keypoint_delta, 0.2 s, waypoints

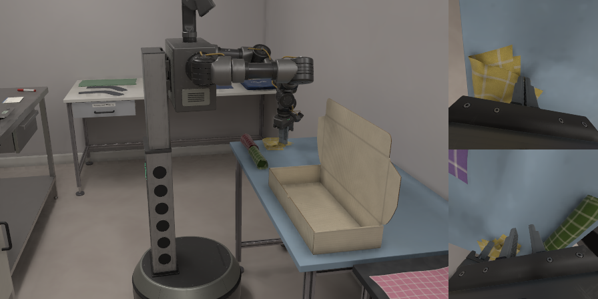R 278 676 2027, 2 99 13, -64 12 -76, 25. L 311 749 2199, 0 100 1, 17 1 -99, 2. Base. Camera 776, 0 34 94, 100 1 0

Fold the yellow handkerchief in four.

R504501512493501500501500493 L493485508499500498498501489 B500500500
